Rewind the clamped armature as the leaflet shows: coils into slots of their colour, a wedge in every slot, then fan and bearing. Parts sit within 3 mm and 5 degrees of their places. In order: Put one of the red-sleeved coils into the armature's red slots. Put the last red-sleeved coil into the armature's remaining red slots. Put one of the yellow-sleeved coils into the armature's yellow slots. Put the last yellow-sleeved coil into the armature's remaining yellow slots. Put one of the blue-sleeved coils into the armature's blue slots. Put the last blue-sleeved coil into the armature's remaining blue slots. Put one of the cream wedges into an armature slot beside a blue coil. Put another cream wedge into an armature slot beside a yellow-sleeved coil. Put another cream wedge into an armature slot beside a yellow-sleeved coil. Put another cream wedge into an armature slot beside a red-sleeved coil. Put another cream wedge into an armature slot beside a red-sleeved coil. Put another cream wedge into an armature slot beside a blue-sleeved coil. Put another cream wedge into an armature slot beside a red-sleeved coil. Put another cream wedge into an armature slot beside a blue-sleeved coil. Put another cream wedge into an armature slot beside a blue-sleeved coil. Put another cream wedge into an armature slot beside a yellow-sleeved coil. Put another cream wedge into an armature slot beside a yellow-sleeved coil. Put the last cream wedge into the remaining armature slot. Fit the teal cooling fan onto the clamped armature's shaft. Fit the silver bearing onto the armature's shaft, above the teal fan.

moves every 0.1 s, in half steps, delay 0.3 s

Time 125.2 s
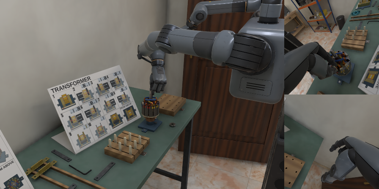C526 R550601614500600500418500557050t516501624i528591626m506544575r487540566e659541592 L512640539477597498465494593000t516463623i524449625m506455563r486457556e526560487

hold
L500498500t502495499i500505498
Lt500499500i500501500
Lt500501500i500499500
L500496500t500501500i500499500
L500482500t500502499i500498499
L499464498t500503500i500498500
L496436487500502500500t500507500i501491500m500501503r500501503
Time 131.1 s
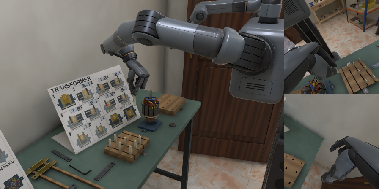C526 R550601614500600500418500557050t516501624i528591626m506544575r487540566e659541592 L493620500485597478408495540000t516466624i524451624m506456564r487458557e506543449

L510502532502428499500t503491497i500503498m500499499r500499499
L510502532502428499500
L509500531502428499500
L509500531503428501500
L509504531501426502500
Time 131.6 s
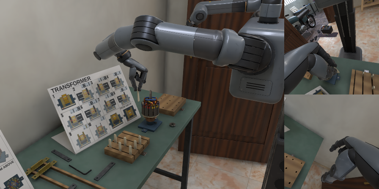C526 R550601614500600500418500557050t516501624i528591626m506544575r487540566e659541592 L496619509502596474404494472000t516466623i524451624m506455564r486457556e505546445

L509506531500428500500
L511510530502428499500e504482459
L511514530503428501500
L510526524503440501500
L508538519503454501500
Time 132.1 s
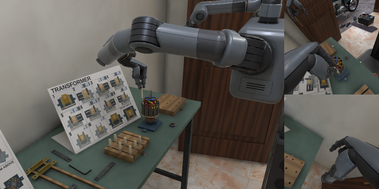C526 R550601614500600500418500557050t516501624i528591626m506544575r487540566e659541592 L499620518518596480444493418000t516466623i524451624m506455563r486457556e504545434

L505538509501474502500
L501530502
L502518499
hold
L502500499
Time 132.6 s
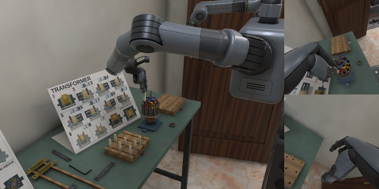C526 R550601614500600500418500557050t516501624i528591626m506544575r487540566e659541592 L501629523524596489483493402000t516466623i524451624m506455563r486457556e505544429

hold
hold
L501502504496502501500
L502504508495504504500
L504508507495504504500
